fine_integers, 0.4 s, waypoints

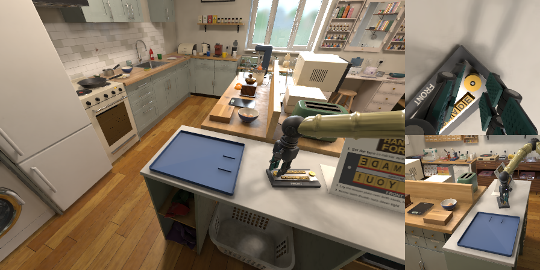R 632 -353 952, -1 -1 -100, 90 44 -1, 32. Base. Camera 138 -1 1506, 81 0 -59, -1 -100 0
63230,-35309,95233,-16648,-26569,161,3192,0,0,0

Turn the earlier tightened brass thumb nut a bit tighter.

63213,-35447,93507,-16686,-26628,79,3193,18,16,1
